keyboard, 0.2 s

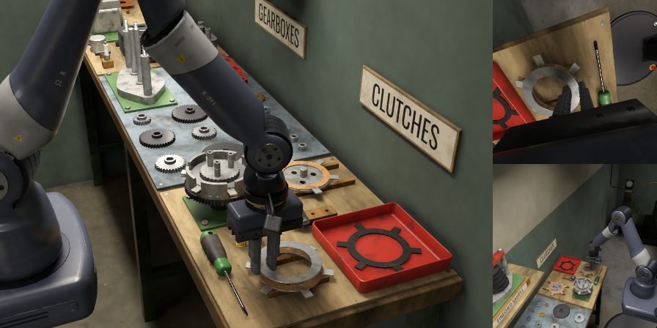R 30 676 824, -1 100 -1, -93 -1 -38, 18. Base. Camera 715, 0 51 86, 100 0 0

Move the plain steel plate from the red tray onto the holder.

> d2 f10 j1 x7
